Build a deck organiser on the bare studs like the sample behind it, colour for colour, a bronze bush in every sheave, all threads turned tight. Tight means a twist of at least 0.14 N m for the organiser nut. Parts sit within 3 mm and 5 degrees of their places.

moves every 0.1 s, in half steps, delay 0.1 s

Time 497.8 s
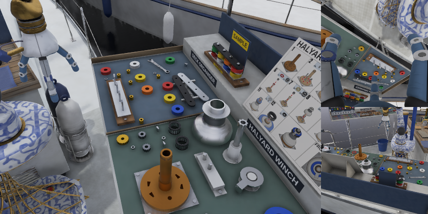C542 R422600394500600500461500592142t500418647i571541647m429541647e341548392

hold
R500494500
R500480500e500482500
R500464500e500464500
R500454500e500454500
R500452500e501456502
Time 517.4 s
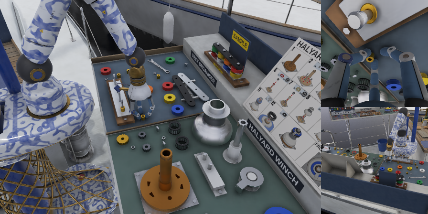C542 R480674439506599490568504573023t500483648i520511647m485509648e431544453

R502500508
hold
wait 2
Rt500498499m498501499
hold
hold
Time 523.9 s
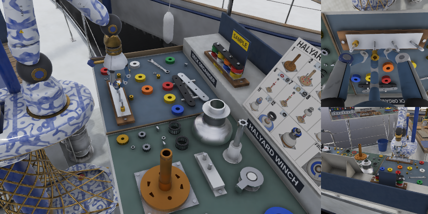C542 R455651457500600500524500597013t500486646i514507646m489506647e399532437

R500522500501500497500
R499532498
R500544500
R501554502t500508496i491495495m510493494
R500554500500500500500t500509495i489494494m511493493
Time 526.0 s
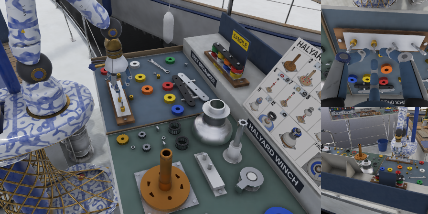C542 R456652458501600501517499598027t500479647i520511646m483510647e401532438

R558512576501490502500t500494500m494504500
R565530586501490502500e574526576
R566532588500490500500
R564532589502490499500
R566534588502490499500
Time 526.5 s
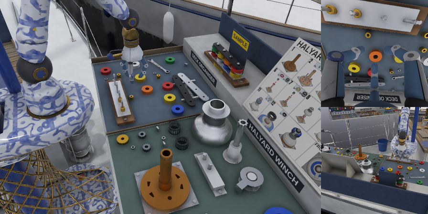C542 R471653477499600499509501600048t500468647i528516647m473516647e415537452

R568534587501488497500
R566534588501488497500
R563532585502490499500
R560530580502492499500
R548524564502494499500
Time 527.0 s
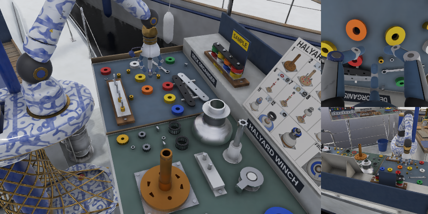C542 R488662500499600499499501600048t500468647i528516647m472516647e431551469

R532518545
R517510521
R505502506
hold
hold
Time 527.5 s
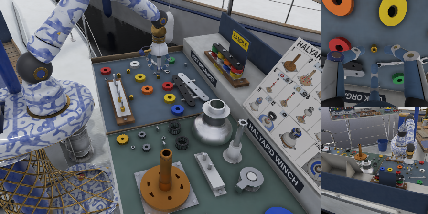C542 R496666510499600499497501600048t500468647i528516647m472516647e438559474

R499524498502498499500t500503500i498499500m503498500
R500544496t500505500i496498500m505497500
R501544497t500505500
R500532500t500505500i496498500m505497500
Rt500505500i496498500m505497500
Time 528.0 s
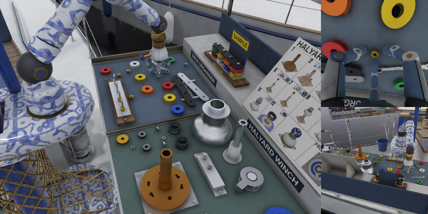C542 R496672510500600500496500600040t500472647i525514647m476514647e440562475

R500504500t500505500i496498500m505497500
Rt500505500i496498500m505497500
Rt500505500i496498500m505497500
Rt500505500i496498500m505497500
Rt500505500i496498500m505497500
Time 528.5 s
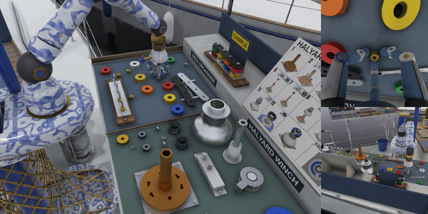C542 R496675510500600500496500600026t500480647i520511647m483510647e441563476

Rt500505500i496497500m505497500
Rt500505500i496497500m505497500
R500492500t500505500i496497500m506497499
R499480498t500501499i499499499m503498498
R496456495499504498500t500505497i493497496m507495495
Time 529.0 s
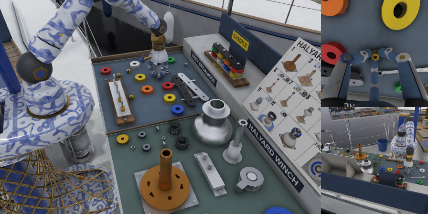C542 R496674510500600500496500600015t500485647i515509647m488507648e440562476

R489440490499506498500t500509494i488494493m512492492e468464489
R467440472500510500500t500512494i485492492m514491491e457450479
R444450451500512500500i486492493m514492492e448442465
R429464439500512500500e442440457
R420474434499514503500i487492493
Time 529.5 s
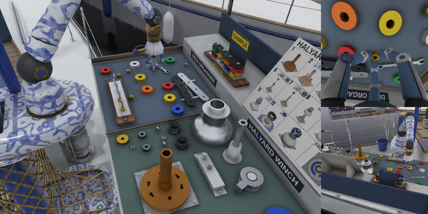C542 R489661504501600500502500600012t500487646i514508646m489506646e431551470

R419478432499514503500
R421478431498514501500
R418478430498514501500
R419480432499514503500
R422480433499514503500
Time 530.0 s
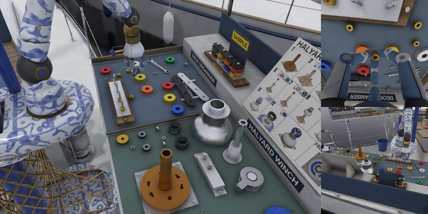C542 R468654486501600501515499599012t500487646i514508646m489506646e414538456

R426480438499512503500
R444484451498508501500
R462490467
R482496484
hold
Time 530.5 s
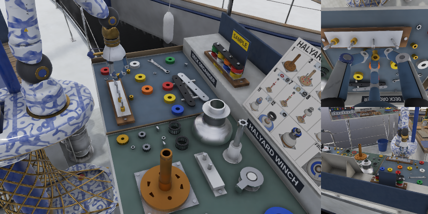C542 R451650472501600501524499597012t500487646i514508646m489506646e400532441

R500500500
hold
hold
R504508498501500502500
R505516497502500504500
